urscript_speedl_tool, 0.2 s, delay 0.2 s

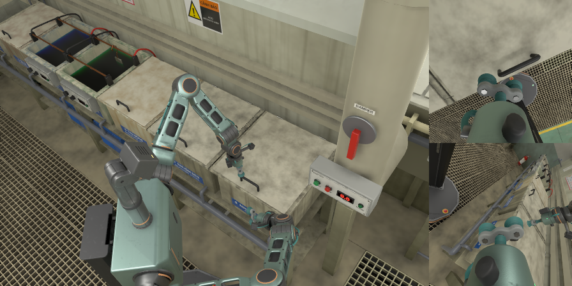R -25 1390 768, -64 54 55, -16 -79 59, 40. L -61 1455 1046, 13 99 1, 16 -1 -99, 40. Camera 2449, -10 76 64, 99 12 0

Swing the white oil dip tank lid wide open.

speedl(in_tool([-0.202, -0.042, 0.083, -0.25, -0.20, 1.64]), a=5) # right
rq_move(0) # right
speedl(in_tool([-0.071, -0.072, 0.140, 0.00, -0.21, -0.14]), a=5) # left
rq_move(255) # left
